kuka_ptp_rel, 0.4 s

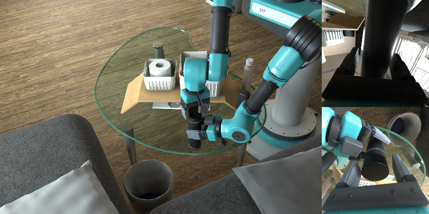R joints -16 82 68 -30 40 149, 730 15 192, 0 1 -100, 95 -31 0, 71. L joints 7 92 79 -69 -54 -1, 732 11 106, 47 -84 -26, 87 49 0, 71. Camera 1360 697 1031, -43 -62 -66, -79 61 -6

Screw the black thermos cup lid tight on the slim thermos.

R: PTP_REL {A1 -0.06, A2 -0.19, A3 0.14, A4 0.05, A5 0.06, A6 0.00}
R: GRIP(79.5)
L: PTP_REL {A1 0.19, A2 -0.12, A3 0.23, A4 -0.12, A5 -0.08, A6 -0.12}
L: GRIP(79.5)
